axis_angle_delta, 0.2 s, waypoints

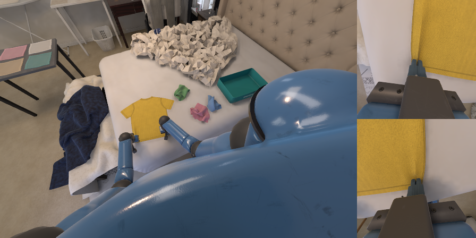R 456 -113 13, 0 -1 -100, -22 -98 0, 2. L 517 141 10, 25 -6 -97, -23 -97 0, 3. Base. Camera 86 -29 941, 42 -22 -88, -45 -89 0

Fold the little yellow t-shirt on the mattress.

right position: -0.3 0.0 0.4; rotation: 0.45 0.86 -0.22 0.1; gripper: 0.0
left position: -0.4 0.0 0.4; rotation: -0.39 0.92 0.04 0.2; gripper: 0.3
base: 0.0 0.0 0.0
